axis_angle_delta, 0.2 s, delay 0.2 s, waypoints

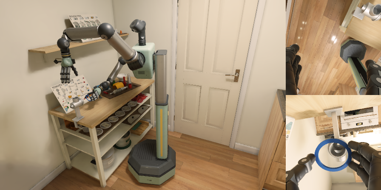R 598 88 142, 39 89 -23, -91 41 6, 71, tips 0 -45 145, 23 37 146, 0 43 147, -23 37 146. L 496 460 489, 0 0 -100, 0 -100 0, 126, tips 0 76 145, 23 -74 147, 0 -74 147, -23 -74 147. Base. Camera -232 1555 886, 17 -89 -42, -98 -17 -5

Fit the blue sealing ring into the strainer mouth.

right position: 0.2 2.1 0.4; rotation: 0.78 -0.59 0.22 12.9; gripper: 5.7; thumb: 0.0 0.8 -0.1; index: 0.0 -0.2 -0.1; middle: 0.0 -1.0 -0.1; ring: 0.0 -0.3 0.0
left position: 0.0 0.1 0.0; rotation: 0.65 -0.76 0.07 0.1
base: 0.0 0.0 0.0
